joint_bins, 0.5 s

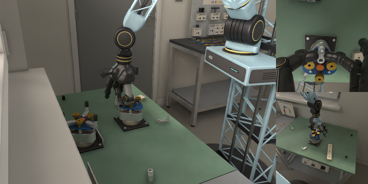R joints -26 37 -20 117 24 27 64, 640 87 106, 4 -2 -100, 25 -97 3, 10, tips 0 -20 157, 30 95 177, 0 14 159, -30 98 175. Torso joints 480. Base. Camera 792 1020 562, -21 -89 -40, -98 22 2

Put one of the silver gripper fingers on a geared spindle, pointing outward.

131 130 131 129 131 123 126 0 128 128 128 128 128 128 128 128 128 128 128 128 128 128 128 128
